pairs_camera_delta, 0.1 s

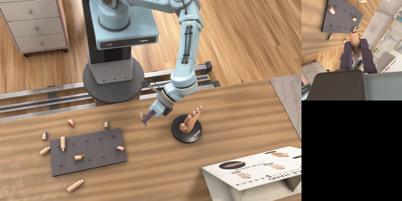R -16 64 1028, -68 67 29, -19 23 -96, 16. Base. Camera 1129, 10 -49 -87

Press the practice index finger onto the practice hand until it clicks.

position x=+56 y=-20 z=+1 rotation rx=+9.4 ry=-14.1 rz=-1.6 grip=-15
